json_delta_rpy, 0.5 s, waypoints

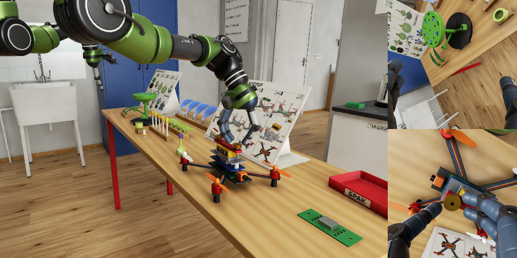R 566 -222 923, -1 4 -100, -33 94 4, 27, tips 0 -23 146, 12 22 147, -12 22 146. L 482 494 1065, 59 41 -70, -58 -39 -72, 126, tips 0 75 145, 12 -74 147, -12 -74 147. Base. Camera 47 -690 1148, 59 76 -27, 79 -62 -1

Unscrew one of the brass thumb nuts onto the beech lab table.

{"right": {"position": {"x": -1.3, "y": -0.4, "z": -4.1}, "rotation": {"roll": 1.4, "pitch": 0.5, "yaw": -76.1}, "thumb": {"thumb_x": 0.0, "thumb_y": -0.1, "thumb_z": 0.0}, "index": {"index_x": 0.0, "index_y": -0.2, "index_z": 0.0}, "middle": {"middle_x": 0.0, "middle_y": 0.1, "middle_z": -0.1}}, "left": {"position": {"x": -0.9, "y": 0.0, "z": 0.3}, "rotation": {"roll": 0.1, "pitch": 0.1, "yaw": 0.0}}, "base": {"forward": 0.1, "left": 0.0, "turn_left": 0.0}}
